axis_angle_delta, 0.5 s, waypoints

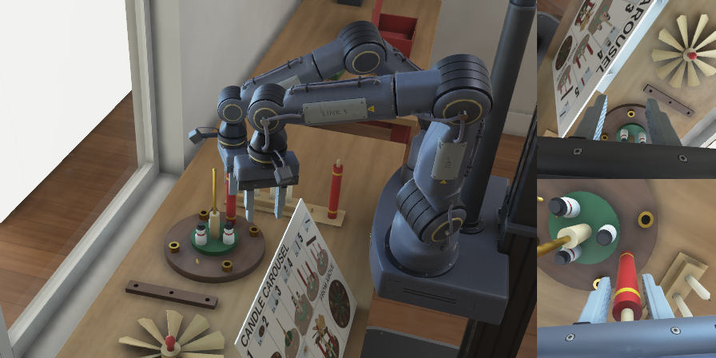R 534 49 902, 1 0 -100, 52 -85 0, 36. L 363 360 1087, 0 0 -100, 87 50 0, 44. Base. Camera 98 1337 1873, 21 -79 -57, -96 -29 4

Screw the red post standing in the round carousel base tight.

right position: 0.0 0.0 -0.1; rotation: 0.00 0.00 1.00 49.2
left position: 0.0 0.0 0.0
base: 0.0 0.0 0.0
